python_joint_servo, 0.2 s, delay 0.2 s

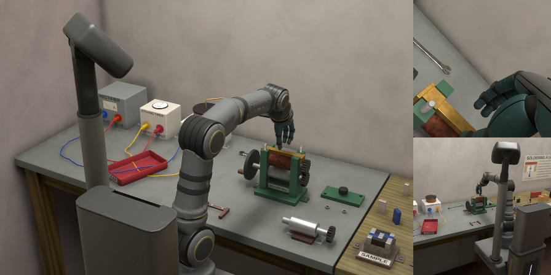R joints 13 5 6 93 5 45 -10, 532 -35 178, 0 0 -100, 100 0 0, 30, tips 13 18 105, 18 61 105, 3 60 105. Torso joints 456. Base. Camera -874 -621 961, 76 46 -45, 51 -86 -1
arm.servo_j([0.231, 0.091, 0.108, 1.619, 0.090, 0.794, -0.168])
arm.gripper.move(0.030)
arm.move_thumb(0.013, 0.018, 0.105)
arm.move_index(0.018, 0.061, 0.105)
arm.move_middle(0.003, 0.060, 0.105)
torso.move(0.456)
base.move(0.000, 0.000, 0.000)

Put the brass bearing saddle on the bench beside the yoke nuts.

arm.servo_j([0.230, 0.098, 0.109, 1.704, 0.100, 0.704, -0.180])
arm.move_thumb(0.013, 0.019, 0.104)
arm.move_middle(0.003, 0.061, 0.105)
